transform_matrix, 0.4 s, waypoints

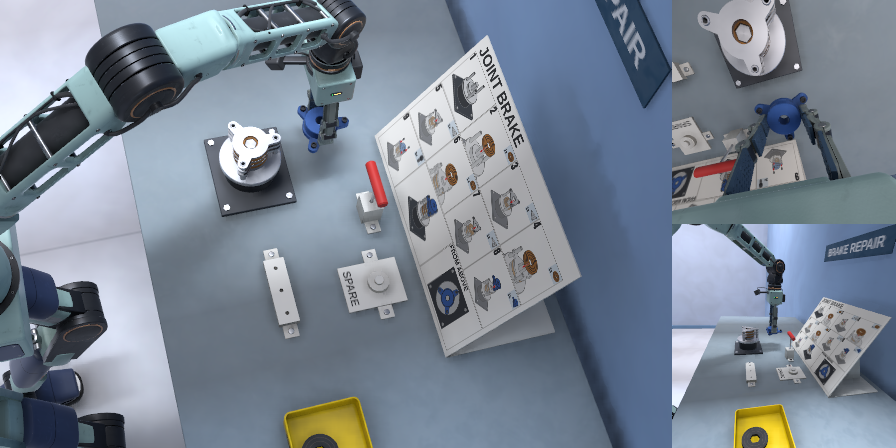R 610 192 926, 1 1 -100, -1 100 1, 53. Base. Camera 278 -641 2384, 19 39 -90, 96 -25 9
matrix: -1.000 -0.010 0.010 0.610 -0.010 1.000 0.007 0.192 -0.010 0.007 -1.000 0.926; gripper: 0.053
base: 0.000 0.000 0.000

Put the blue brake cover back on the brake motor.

matrix: -1.000 -0.011 0.008 0.547 -0.011 1.000 0.006 0.182 -0.009 0.006 -1.000 0.984; gripper: 0.042
